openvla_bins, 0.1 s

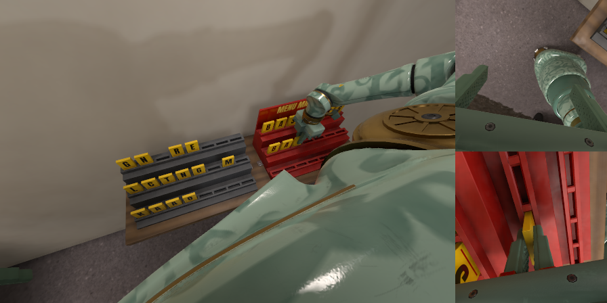R 299 -49 693, 0 56 83, 31 78 -54, 8. L -428 263 288, 0 56 83, 79 -51 35, 110. Base. Head -38 56. Camera 1455, 0 -56 -83

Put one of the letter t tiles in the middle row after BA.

128 128 128 128 128 128 53 128 128 128 128 128 128 255 128 128 128 128 128
